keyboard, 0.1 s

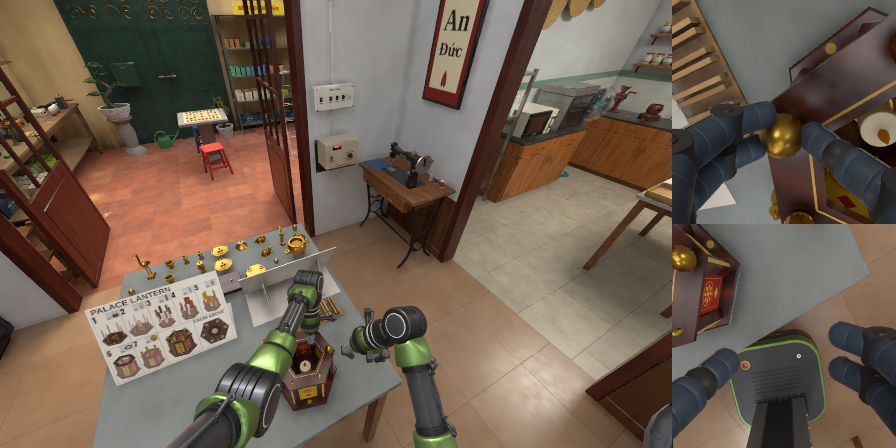R 79 745 354, 0 99 17, 100 0 2, 53, tips 0 -36 145, 12 35 146, -12 34 146. L -80 857 491, 2 98 21, -4 21 -98, 15, tips 0 17 145, 12 -13 146, -12 -17 147. Base. Head -6 38. Camera 1841, 0 62 79, 100 0 0

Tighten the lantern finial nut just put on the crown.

L> a1 e12 x15
